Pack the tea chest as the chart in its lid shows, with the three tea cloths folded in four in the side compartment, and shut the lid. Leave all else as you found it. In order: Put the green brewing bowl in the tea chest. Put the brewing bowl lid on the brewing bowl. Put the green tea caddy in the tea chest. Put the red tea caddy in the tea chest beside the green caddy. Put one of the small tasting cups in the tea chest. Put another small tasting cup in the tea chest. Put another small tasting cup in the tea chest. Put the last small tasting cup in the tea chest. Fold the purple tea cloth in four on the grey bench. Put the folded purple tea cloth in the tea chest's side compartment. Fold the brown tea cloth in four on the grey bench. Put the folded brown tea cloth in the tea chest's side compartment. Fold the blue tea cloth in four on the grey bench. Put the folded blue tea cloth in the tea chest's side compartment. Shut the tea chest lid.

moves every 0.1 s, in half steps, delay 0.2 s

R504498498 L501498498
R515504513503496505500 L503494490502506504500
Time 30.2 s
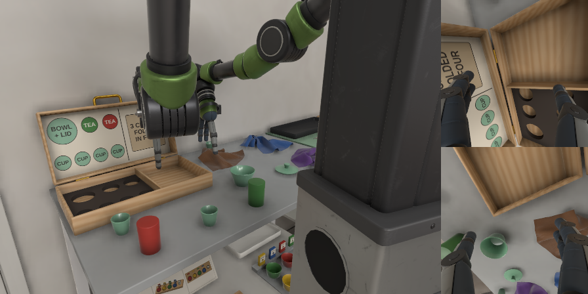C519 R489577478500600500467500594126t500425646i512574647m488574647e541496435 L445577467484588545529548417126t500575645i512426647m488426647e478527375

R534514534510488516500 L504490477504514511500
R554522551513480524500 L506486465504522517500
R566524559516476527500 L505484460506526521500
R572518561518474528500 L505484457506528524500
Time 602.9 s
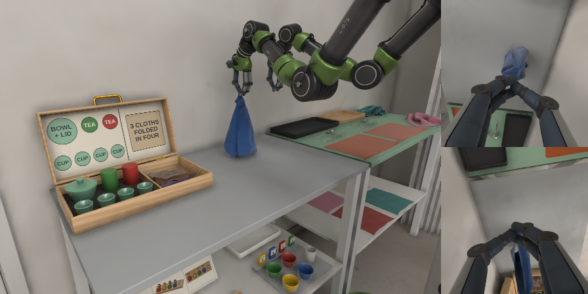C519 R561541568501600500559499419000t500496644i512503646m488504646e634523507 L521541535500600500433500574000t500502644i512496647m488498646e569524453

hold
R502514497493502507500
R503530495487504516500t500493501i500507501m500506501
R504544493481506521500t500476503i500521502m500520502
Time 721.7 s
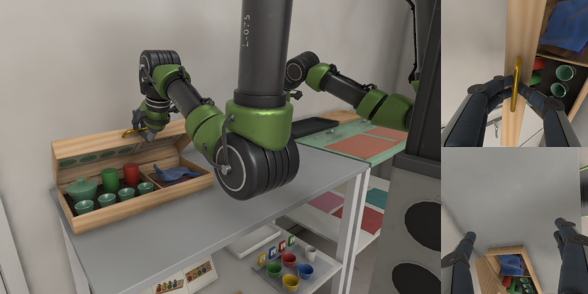C519 R543563480484597520538525411126t500425645i512574647m488574647e620538396 L443554440447554565534584458000t500508644i512495645m488494645e515541345

L519522479
L520526477
L521526478500500500500t500488494i500506497m500505498
L521528478
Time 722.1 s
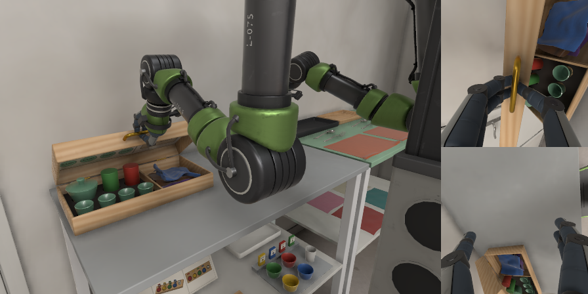C519 R543563480484597520538525411126t500425645i512574647m488574647e620538396 L445557438447553566534585459000t500507644i512495645m488494644e517541343

L521528478t500489495m500506498
L520528477i500507497
L520530477500500500500
L520530480502500501500m500506498
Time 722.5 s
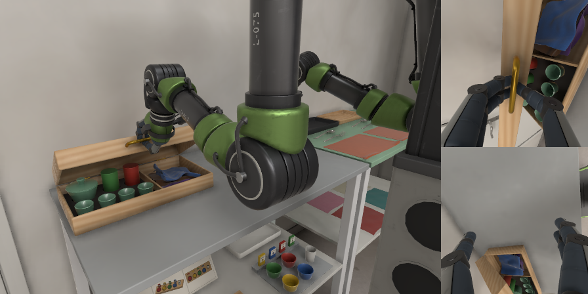C519 R543563480484597520538525411126t500425645i512574647m488574647e620538397 L447562435447553566534585459000t500505643i512495645m488495645e520541339

L520532480
L520532480i500507497
L518532480t500489495
L518532480
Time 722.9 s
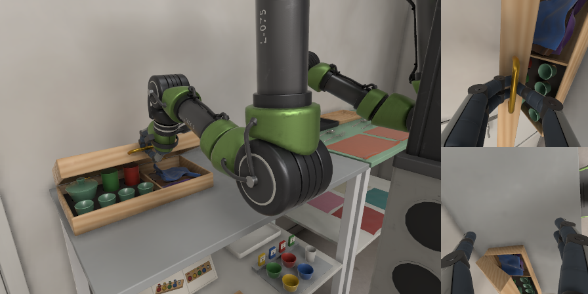C519 R543563480484597520538525411126t500425645i512574647m488574647e620538397 L449567433447552567533585460000t500505643i512496645m488496645e523540335

L516532482
L516534482500500500500
L516536482502500501500i500508497m500507497
L515536484
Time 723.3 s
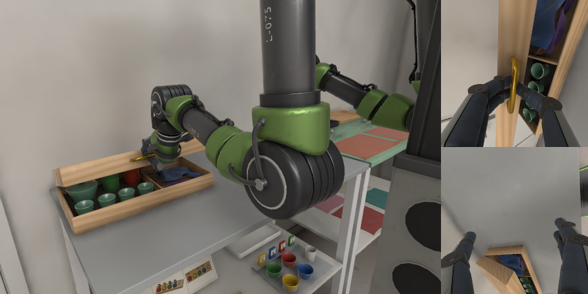C519 R543563480484597520538525411126t500425645i512574647m488574647e620538397 L451573430447552567533585460000t500504643i512495645m488495645e526540331

L515536484
L515536484
L514536485
L514538485499500502500i500508496m500508496
